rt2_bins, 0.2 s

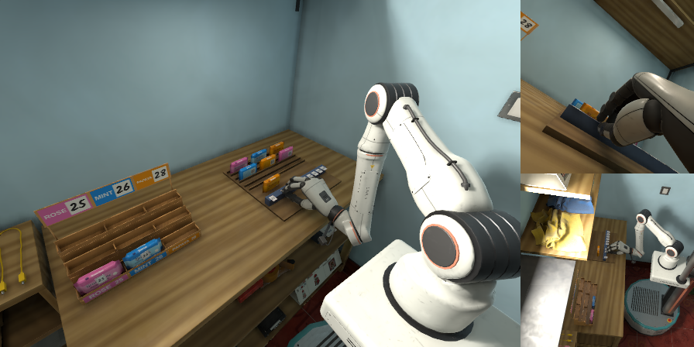R 585 -74 869, 86 10 -50, 50 7 87, 0, tips 22 57 176, 33 76 178, 9 76 178, -14 57 87, -30 57 78. Base. Camera 56 459 1493, 65 -48 -59, -57 -82 4

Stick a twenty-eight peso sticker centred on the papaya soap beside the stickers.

0 128 128 129 128 128 128 255 128 128 128 128 128 128 128 128 128 128 128 126 127 129 126 128 128 128
